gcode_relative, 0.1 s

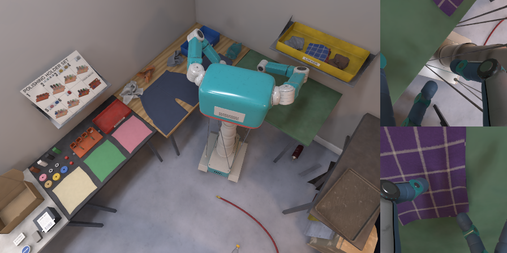R 437 -129 881, 3 -4 -100, 94 34 1, 48, tips 0 -31 123, 96 0 108, 0 31 123, -96 0 108. L 288 79 924, -17 -47 -87, -31 -81 50, 25, tips 0 19 123, 90 0 114, 0 -19 123, -95 0 110. Base. Camera -792 -85 2350, 40 22 -89, 35 -93 -8

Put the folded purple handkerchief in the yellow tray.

T1 G91 G1 X-5.2 Y-1.9 Z-1.2 A0.2 B-0.1 C-3.3 S48.1
T2 G91 G1 X-0.1 Y3.2 Z2.4 A0.0 B0.0 C0.0 S24.6
